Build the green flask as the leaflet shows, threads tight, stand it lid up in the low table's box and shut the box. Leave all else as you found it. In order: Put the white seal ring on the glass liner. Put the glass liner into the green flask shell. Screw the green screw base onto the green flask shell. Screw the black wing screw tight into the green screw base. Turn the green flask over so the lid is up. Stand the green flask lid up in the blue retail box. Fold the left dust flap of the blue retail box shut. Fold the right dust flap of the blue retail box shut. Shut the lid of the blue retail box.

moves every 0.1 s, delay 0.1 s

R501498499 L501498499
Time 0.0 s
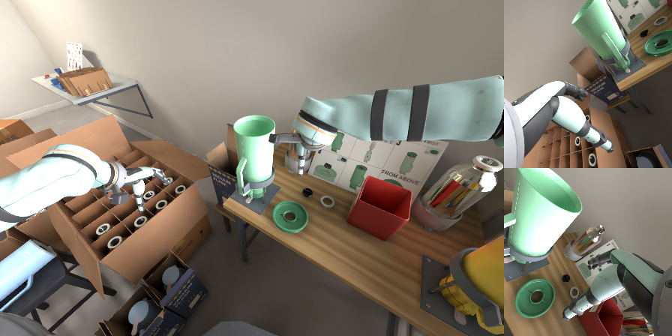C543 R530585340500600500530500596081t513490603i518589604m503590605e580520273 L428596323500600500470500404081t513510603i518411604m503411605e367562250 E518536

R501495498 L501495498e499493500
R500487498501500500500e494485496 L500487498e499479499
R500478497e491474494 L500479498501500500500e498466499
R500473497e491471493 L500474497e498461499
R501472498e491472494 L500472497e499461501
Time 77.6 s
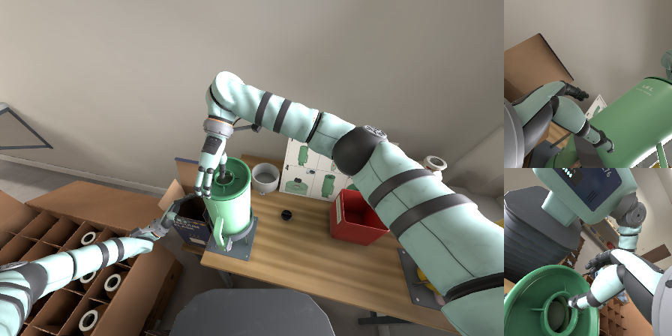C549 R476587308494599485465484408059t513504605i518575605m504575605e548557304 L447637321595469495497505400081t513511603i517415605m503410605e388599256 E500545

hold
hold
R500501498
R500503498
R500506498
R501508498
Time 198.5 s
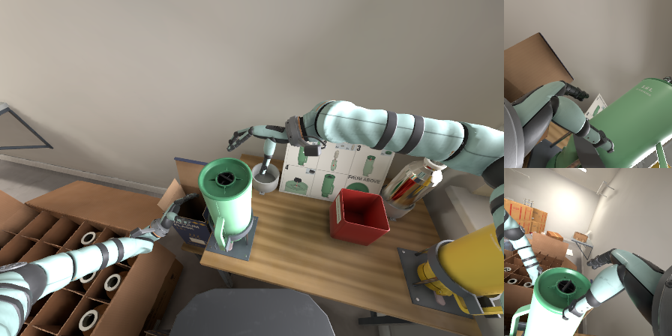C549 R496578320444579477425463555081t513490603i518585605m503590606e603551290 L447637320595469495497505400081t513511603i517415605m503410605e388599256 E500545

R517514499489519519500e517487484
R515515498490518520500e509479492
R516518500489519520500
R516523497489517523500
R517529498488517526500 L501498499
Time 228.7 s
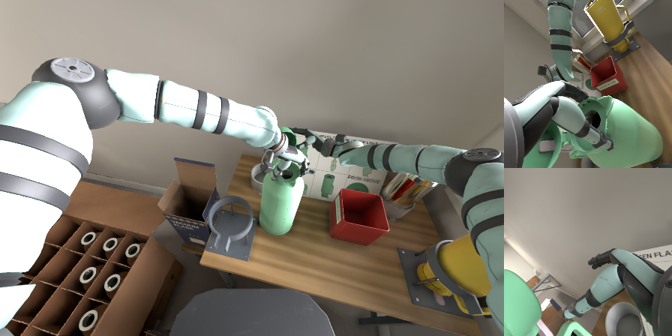C549 R531603369401510490490500599081t513490603i518589604m503590605e597560293 L526603329499600499403499477071t513509604i518428605m503423605e439530303 E500545

R505494495502497497500t500493496i500507496m500507496 L499497499
R511489491505495494500t500488493i500513492m500512492 L499495499
R520483486508493490500t500487493i500512492m500512492 L500490499
R527477480511490486500t498492495m500507495e515467492 L500484498
R534472475515486482500t500496498m500503498 L499477497
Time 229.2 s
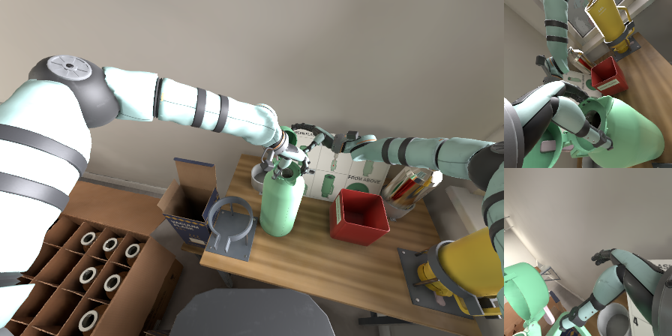C549 R540597362405527482479491597081t513477596i518601596m503602597e603549289 L526600328499600499403499477070t513508604i518428605m503423605e438528302 E500545

R538469471517484479500t500499499 L498469497
R539468468519485477500 L498464498
R538470468521486476500 L499462498e497484495
R536472468521486476500 L499459498e498482494
R534474468521487475500 L498456499t500456500e497484494
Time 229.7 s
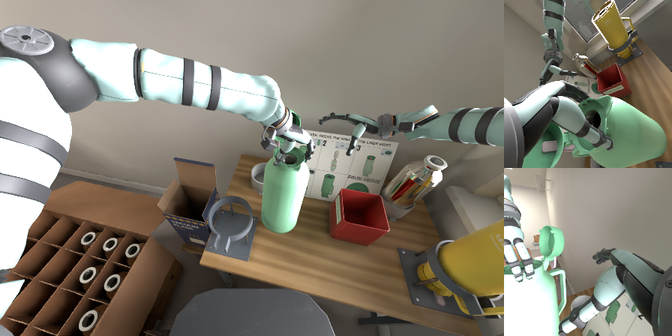C549 R562584347432570479447473581081t513476595i518603595m503603597e615528274 L525582328499600499403499477070t513508604i518428605m503423605e436520300 E500545

R532477468522488474500 L497456500e498485494
R529479468522490474500 L495456500500499500500e497484493
R526481468522491475500e517491454 L490460503501497500500e494485493
R523485470521492475500e516501454 L484466506501494500500e491486493
R520488472519494475500e514507456 L477470510500491500500e486486491
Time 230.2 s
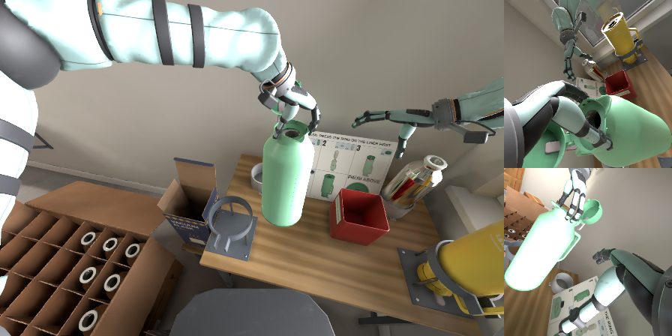C549 R579575331474596507422475558081t513476595i518603595m503603597e625520248 L521562330499600500404499472070t513508604i518428605m503423606e432511296 E500545

R517489474518495476500 L471476514500488500500e483487490
R515491476517496477500 L464481518500486500500e480488489
R513494478515498478500 L460483519500484500500
R510495480513498480500 L459484519501483500500
R507496483511499484500 L459485520501483500500
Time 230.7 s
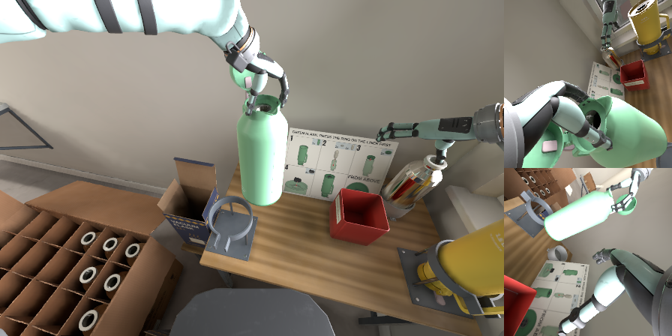C549 R589572320513592537412494548081t513476595i518603595m503603597e630528227 L503552340500600500415500447070t512508604i518428605m503423606e420504290 E500545

R505497488508499489500 L459485520500484500500
R503498493504499493500 L459485520500484501500e487492489
L459484521501483501500
R499498498500500499500 L460484520501483500500
L462485518500484500500
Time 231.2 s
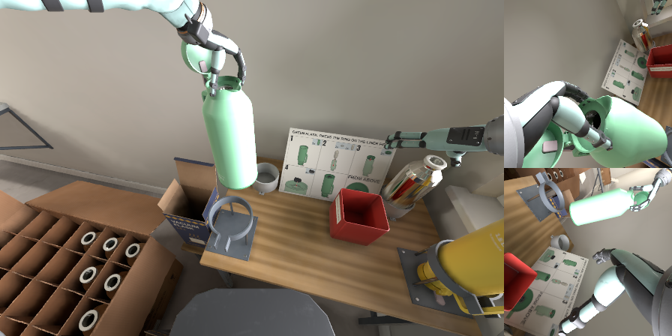C549 R591572318523587544412500547081t513476595i518603595m503603597e630530222 L483546352501600500434500425070t512508604i518428605m503423606e413501285 E500545

L465486516500486501500
L470488513501488501500
L477490510501490501500
L484492507501494501500
L490493504501496500500t501457501i499530494e502497499
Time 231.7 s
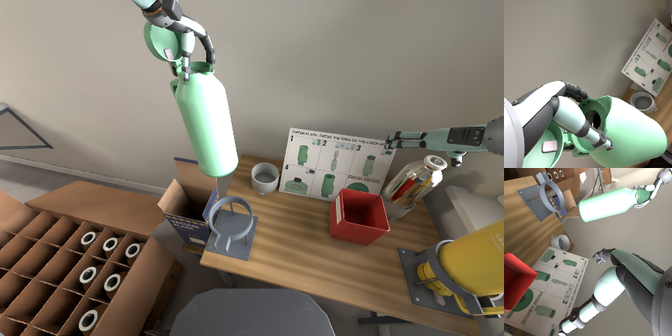C549 R591571317523587544412500547081t513476595i518603595m503603597e630530222 L467542360500600500453500412070t512508604i518428605m503423606e409500282 E500545

L495495500500498500500
hold
hold
hold
hold
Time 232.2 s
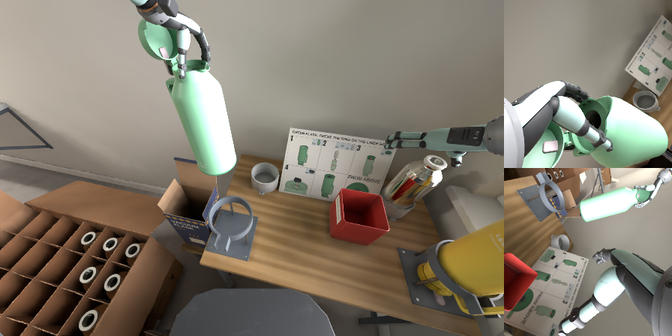C549 R591571317523587544412500547081t513476595i518603595m503603597e630530222 L465541361500600500455500411071t512509604i519429606m504423606e409500281 E500545

hold
L500497498t502457501m501519497
hold
hold
hold
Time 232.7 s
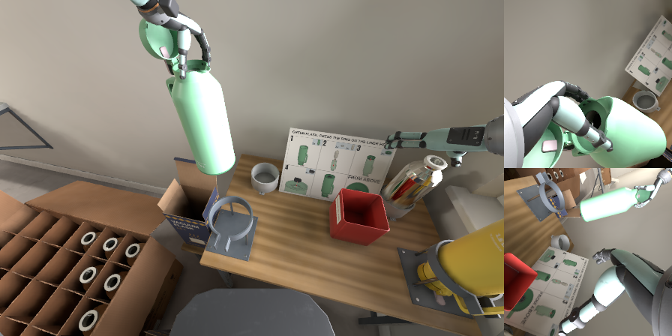C549 R591571317523587544412500547081t513476595i518603595m503603597e630530222 L465541361500600500455500411071t512509604i519429606m504423606e409500281 E500545

B500500507
B500500522
B500500539
B500500552
Lt503457501 B500500558
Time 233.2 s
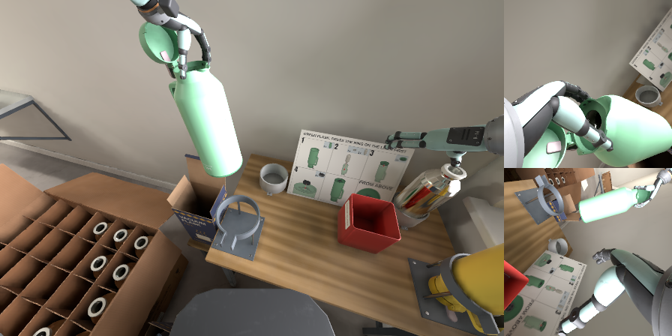C549 R591572318523587544412500547081t513476595i518603595m503603597e630530219 L465541361500600500455500411070t513509604i519429606m504424606e410500283 E500545

B500500556
B500500545
B500500529
hold
hold
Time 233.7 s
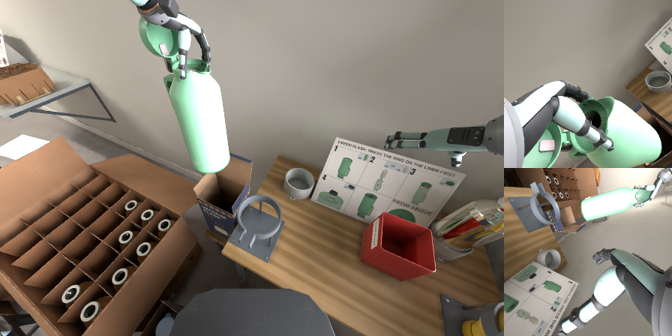C549 R591571317524587544412500547081t513476595i518603595m503603597e631530222 L465541361500600500455500411071t514509604i519429606m504424606e410499281 E500545

hold
hold
hold
hold
hold
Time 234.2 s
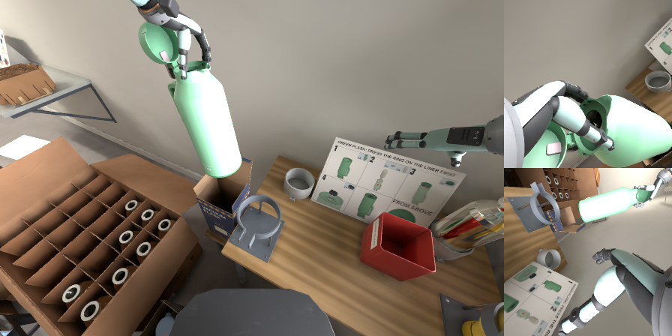C549 R591572318523587544412500547081t513476595i518603595m503603597e630530222 L465541361500600500455500411070t515509604i519429606m504424606e409500281 E500545

hold
hold
hold
R500501498 L500499498e498508504
R499507499e498499502 L499505499t500458501i497529493e495519508
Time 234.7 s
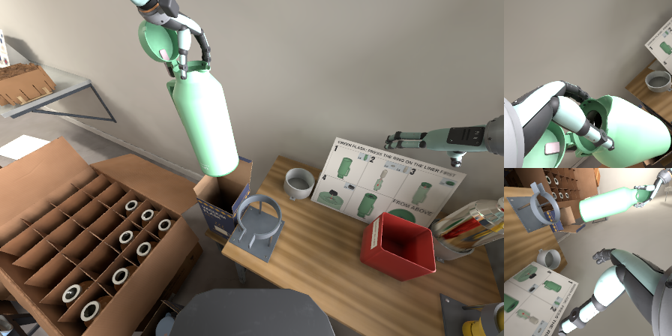C549 R591571317523587544412500547081t513476595i518603595m503603597e630530222 L465541361500600500455500411070t515509604i519429606m504424606e409499281 E500545

R499514500e497502503 L498513500e493529510
R498519500e497510503 L498519500e492535511
R498523500500500500500e497513503 L498523500499500500500e492537512
R499523499e497513503 L499521499e493534510
R500519498e497513502 L500517498e495529508
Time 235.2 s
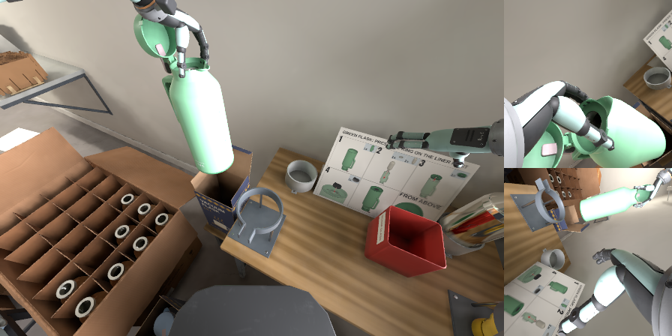C551 R591573313523587543412500547081t513476595i518603595m503603597e629524217 L465543357500600499455499411070t515509604i516429606m503424606e404507282 E500545

R500518497500500500500e497514502 L500515497t498458501e496527507
R500518497e497514503 L500516497e496527508
R500516499e497513503 L499515498e497525508
R499516499e496512503 L499515499e497524507
R499516499e495512502 L499514499e498524507
